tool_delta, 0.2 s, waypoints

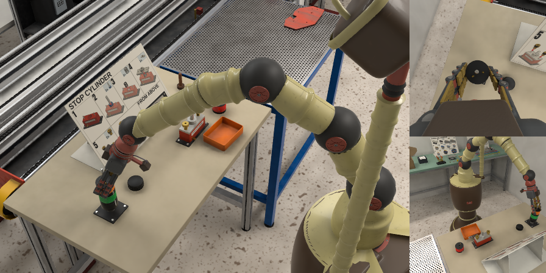R -333 1246 1069, -43 90 8, 20 1 98, 54. Base. Camera 1383, -1 70 72, 100 2 0

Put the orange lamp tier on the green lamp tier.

R499500502500500500490
